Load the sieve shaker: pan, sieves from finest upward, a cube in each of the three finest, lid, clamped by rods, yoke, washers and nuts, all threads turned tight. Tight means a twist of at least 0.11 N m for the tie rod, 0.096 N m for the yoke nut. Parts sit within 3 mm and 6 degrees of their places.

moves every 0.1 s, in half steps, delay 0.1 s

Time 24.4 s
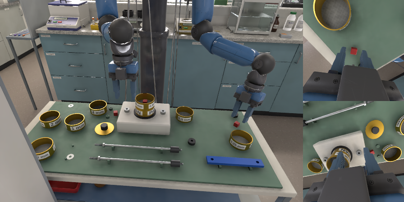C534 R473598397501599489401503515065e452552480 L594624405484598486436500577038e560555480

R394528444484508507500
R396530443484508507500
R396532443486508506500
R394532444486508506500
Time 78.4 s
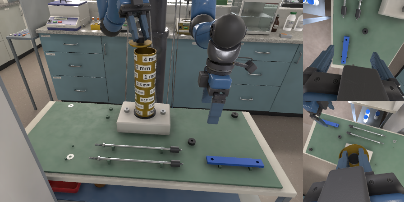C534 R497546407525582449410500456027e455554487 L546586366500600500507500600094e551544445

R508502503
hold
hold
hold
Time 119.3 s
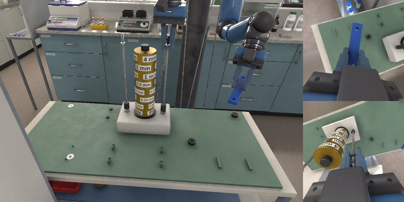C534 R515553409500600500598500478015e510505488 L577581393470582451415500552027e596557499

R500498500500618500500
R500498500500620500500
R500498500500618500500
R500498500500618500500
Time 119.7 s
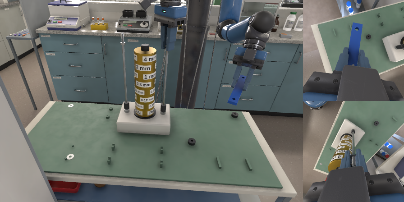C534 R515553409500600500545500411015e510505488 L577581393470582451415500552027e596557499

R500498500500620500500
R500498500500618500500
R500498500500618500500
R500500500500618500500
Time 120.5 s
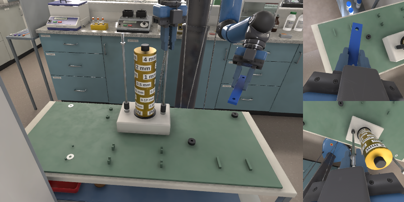C534 R515554409500600500403500477015e510505488 L577581393470582451415500552027e596557499

R500500500500618500500
R500500500500618500500
R500500500500620500500
R500500500500620500500
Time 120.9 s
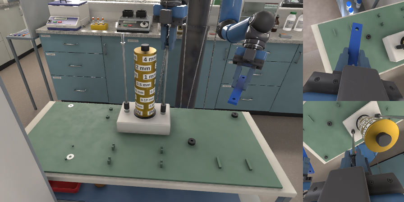C534 R516554409500600500421500561015e510505488 L577581393470582451415500552027e596557499

R500500500500618500500
R500500500500618500500
R500500500500618500500
R500500500500618500500
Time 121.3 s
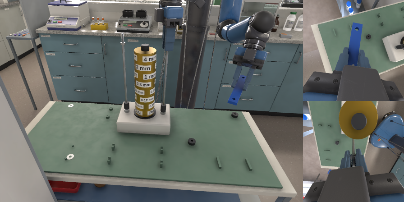C534 R516554409500600500499500600015e510505488 L577581393470582451415500552027e596557499

R500500500500620500500
R500500500500620500500
R500500500500618500500
R500500500500610500510
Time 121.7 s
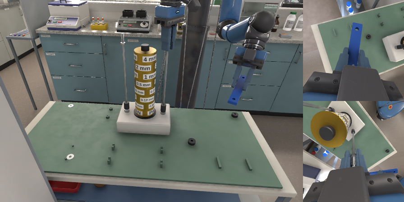C534 R516554409500600500578500563015e510505488 L577581393470582451415500552027e596557499

R499500501500568500509
R500498500500524500500
hold
hold
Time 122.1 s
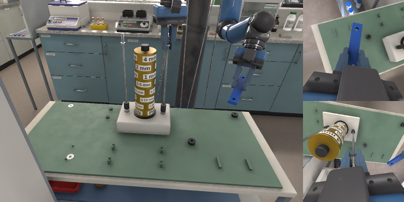C534 R516554409500600500597500526021e510505488 L577581393470582451415500552027e596557499

R499500501
R499500501500492500500
R499500501500450500500
R501498501500406500500
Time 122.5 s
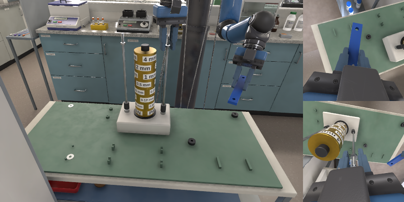C534 R515554409500600500594500533024e510505488 L577581393470582451415500552027e596557499

R501498501500386500500
R500500500500382500500
R500500500500382500500
R500498500500380500500
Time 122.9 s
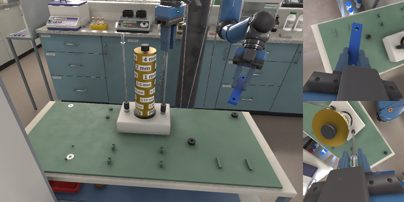C534 R515554409500600500537500593024e510505488 L577581393470582451415500552027e596557499

R501498501500380500500
R500498503500382500500
R499500501500382500500
R500500500500382500500
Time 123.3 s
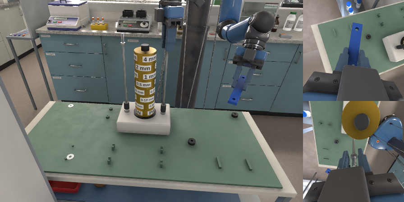C534 R515553409500600500450500587024e510505488 L577581393470582451415500552027e596557499

R500500500500382500500
R500498500500380500500
R499498501500380500500
R500498503500382500500
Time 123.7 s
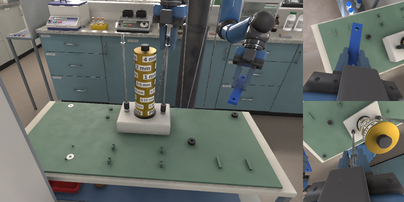C534 R515553409500600500401500515024e510506488 L577581393470582451415500552027e596557499

R501500501501382501500
R500500500501382501500
R500498500500382500500
R500498500500382500500
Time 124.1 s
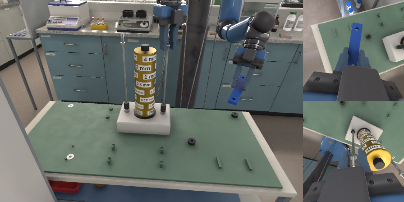C534 R515554409500600500427500432024e510505488 L577581393470582451415500552027e596557499

R500500500500382500500
R500500500500382500500
R500498503500380500500
R500498503500380500500
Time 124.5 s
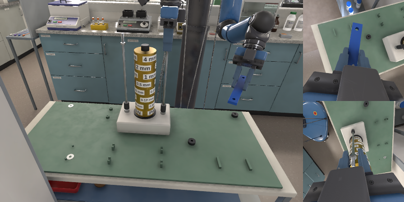C534 R515554409500600500507500400024e510505488 L577581393470582451415500552027e596557499

R500500500500382500500
R500500500500382500500
R500498500500382500500
R500498500500390500476
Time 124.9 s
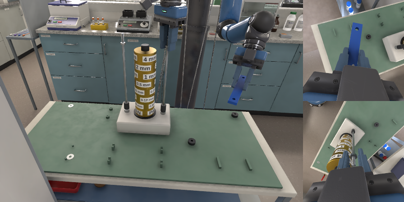C534 R515553409500600500583500444024e510505488 L577581393470582451415500552027e596557499

R500498500500430500500
hold
hold
hold
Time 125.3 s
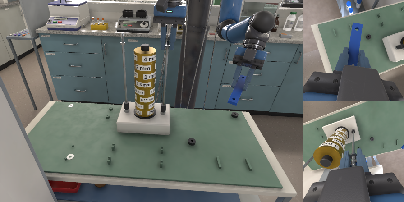C534 R515553409500600500598500483015e510505488 L577581393470582451415500552027e596557499

hold
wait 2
R500500503499550499500
R500500503499600499500
R500500500500616500500
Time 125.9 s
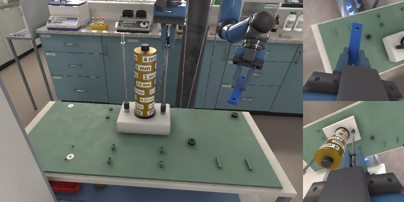C534 R515553409500600500591500458015e510506488 L577581393470582451415500552027e596557499

R501500501500618500500
R501500501500618500500
R500500500500618500500
R501500501500618500500
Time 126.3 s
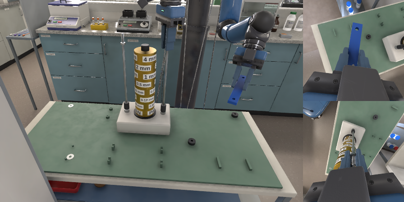C534 R515553409500600500524500403015e510505488 L577581393470582451415500552027e596557499

R501500501500618500500
R500500500500620500500
R500500500500620500500
R501500499500618500500
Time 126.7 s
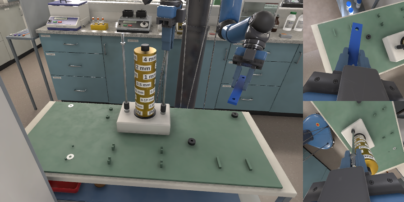C534 R515553409500600500439500421015e510505488 L577581393470582451415500552027e596557499

R501500499500618500500
R501500499499618499500
R501500499500618500500
R499500499500620500500
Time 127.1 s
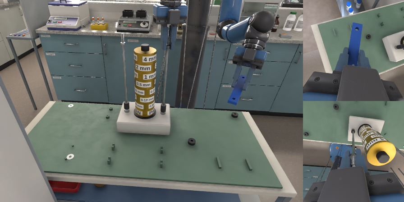C534 R515553409500600500400500498015e510505488 L577581394470582451415500552027e596557499

R499500499500620500500
R499500499499618501500
R499500499499618501500
R499500499500620500500
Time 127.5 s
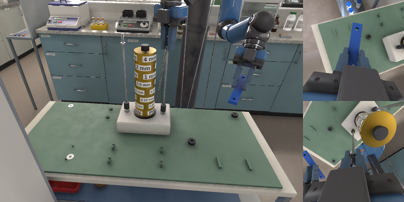C534 R516554409500600500436500577015e510505488 L577581393470582451415500552027e596557499

R499500499500620500500
R499500499500618500500
R499500499500618500500
R499500501500618500500
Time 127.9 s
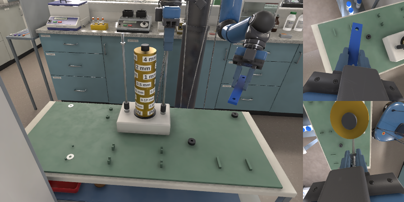C534 R516554409500600500521500598015e510505488 L577581393470582451415500552027e596557499

R499500501500618500500
R499500501500620500500
R499500501500612500510
R499500501500568500509
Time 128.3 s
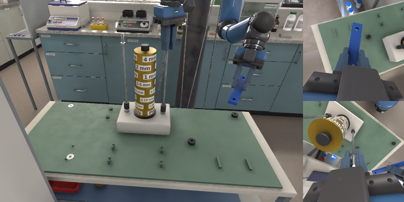C534 R516554409500600500589500545015e510505488 L577581393470582451415500552027e596557499

R499500501500524500500
hold
R500500500500492500500
R501498501500450500500
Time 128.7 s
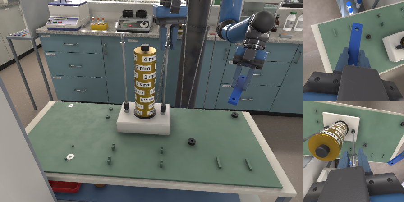C534 R515554409500600500597500526024e510505488 L577581393470582451415500552027e596557499

R501498501499404501500
R501500501499384501500
R500500500500382500500
R500498500500382500500
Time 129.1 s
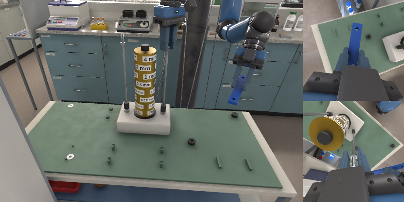C534 R515554409500600500557500582024e510506488 L577581393470582451415500552027e596557499

R500498500500382500500
R500500500500382500500
R500500500500382500500
R500498503501382501500
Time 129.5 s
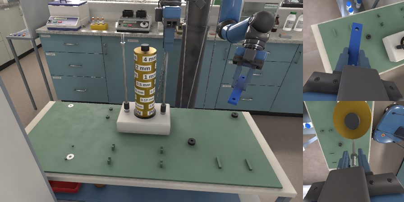C534 R515554409500600499471501596024e510506488 L577581393470582451415500552027e596557499

R500498503501382501500
R500498500500382500500
R500500500500382500500
R500500500500382500500
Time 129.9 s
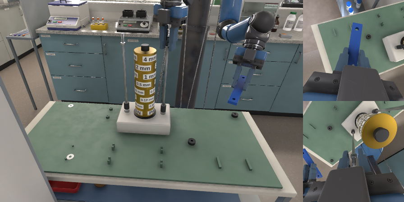C534 R515554409500600500407500537024e510505488 L577581393470582451415500552027e596557499

R500500500500390500476
R499498501500430500500
hold
hold
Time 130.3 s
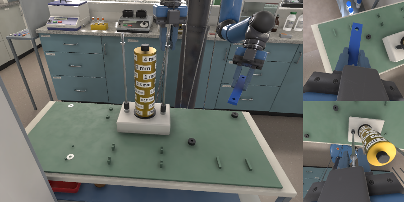C534 R515553409500600500403500474023e510505488 L577581393470582451415500552027e596557499

hold
R500500500
R500500500500508500500
R500500500500548500500
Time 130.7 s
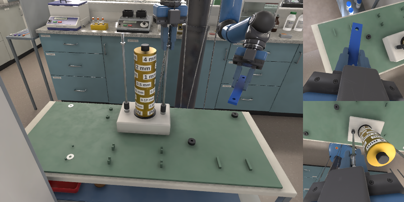C534 R515553409500600500403500475015e510505488 L577581393470582451415500552027e596557499

R500500500500590500500
R500500500500608500500
R500500500500612500500
R500500500500614500500
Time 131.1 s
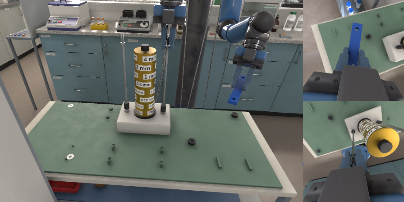C534 R515554409500600500408500540015e510505488 L577581393470582451415500552027e596557499

R500500500500614500500
R500500500500614500500
R500500500500616500500
R500500500500616500500
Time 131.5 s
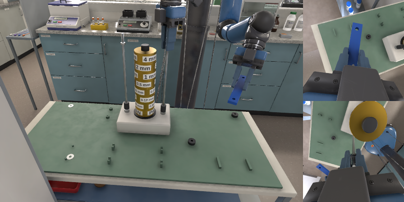C534 R515554409500600500470500595016e510505488 L577581393470582451415500552027e596557499

R500500500500614500500
R500500500499614499500
R500500500499616499500
R500500500500616500500
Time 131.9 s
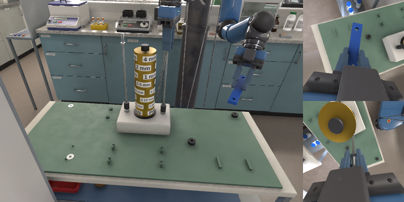C534 R515554409500600500553500585016e510506488 L577581393470582451415500552027e596557499

R500500500500608500500
R500500500500576500500
R499500501500542500500
R499500501500520500500
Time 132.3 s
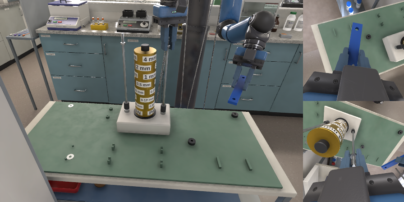C534 R516554409500600500594500534016e510506488 L577581393470582451415500552027e596557499

R500500500500510500500
R500500500500506500500
R500500500500506500500
hold
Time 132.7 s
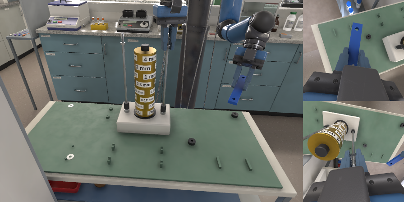C534 R515554409500600500596500527015e510505488 L577581393470582451415500552027e596557499

hold
R500500500500500500510
R500500500500500500509
hold
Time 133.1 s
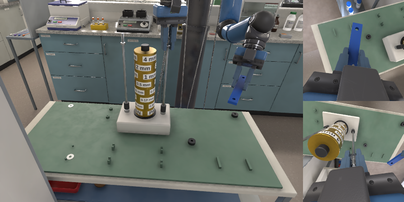C534 R515554409500600500597500526022e510505488 L577581393470582451415500552027e596557499

hold
hold
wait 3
R499498501500452500500
R499498501500404500500
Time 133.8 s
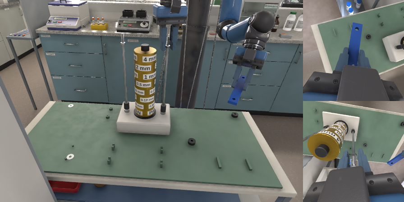C534 R515554409500600500595500530024e510505488 L577581393470582451415500552027e596557499

R500500500500386500500
R501500501500384500500
R501498501499384501500
R500498500499386501500
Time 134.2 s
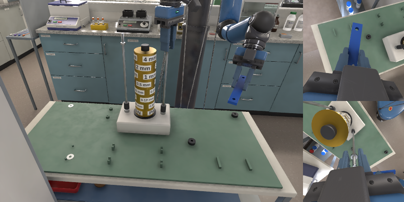C534 R515554409500600500539500592024e510506488 L577581393470582451415500552027e596557499

R500500500500386500500
R499500501500394500476
R499500501500434500500
R501500501500476500500
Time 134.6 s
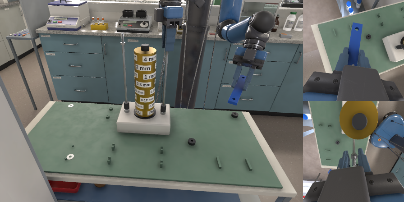C534 R515554409500600499462501592023e510506488 L577581393470582451415500552027e596557499

R501498501
R500498500500508500500
R500498500500544500500
R500498500500586500500
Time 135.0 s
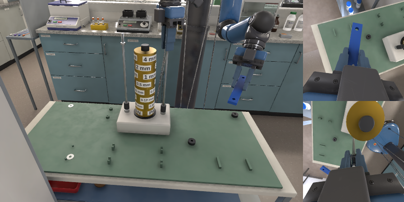C534 R515554409500600500464500593015e510506488 L577581393470582451415500552027e596557499

R501498501500604500500
R501498501500608500500
R500500500500610500500
R500500500500608500500
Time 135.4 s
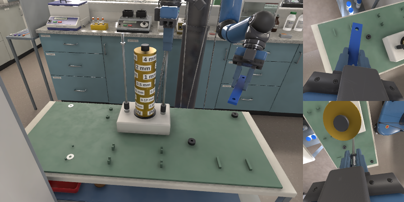C534 R516554409500600500539500592016e510505488 L577581393470582451415500552027e596557499

R500500500500608500500
R500500500500602500500
R499500501500572500500
R499500501500540500500
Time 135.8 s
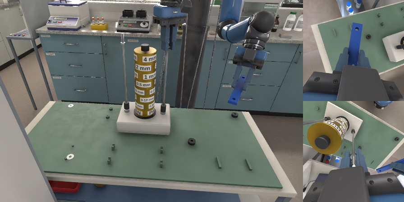C534 R516554409500600500591500541016e510505488 L577581393470582451415500552027e596557499

R500500500500520500500
R500500500500510500500
R500500500500506500500
R500500500500504500500
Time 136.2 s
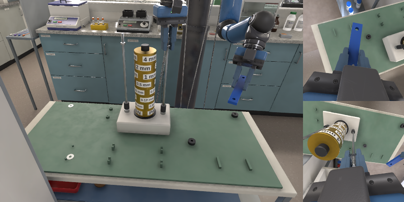C534 R515554409500600500596500528015e510505488 L577581393470582451415500552027e596557499

hold
R500500500500502500500
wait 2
R499500501500500500510
R499500501500500500509
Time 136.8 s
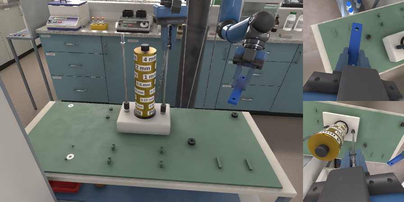C534 R515554409500600500596500526015e510505488 L577581393470582451415500552027e596557499

hold
R500498500
hold
hold
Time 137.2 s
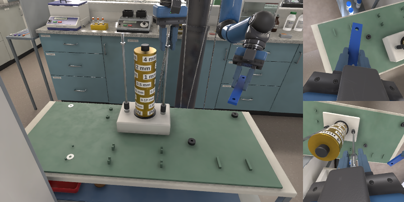C534 R515554409500600500596500526024e510505488 L577581393470582451415500552027e596557499

hold
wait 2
R500478500
R500454500
R500440500500488500500
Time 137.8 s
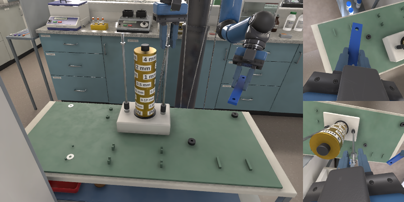C534 R515549409500600500596500526024e510503487 L577581393470582451415500552027e596557499

R497440500501472499500
R492448497504440496500
R487460496506408494506
R483470494506394494500
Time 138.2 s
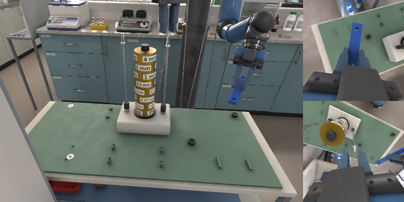C534 R514538408502600503576497565024e509496485 L577581393470582451415500552027e596557499

R482476496503392494500
R479482496500392494500
R476486498500392494500
R475490500500394494500
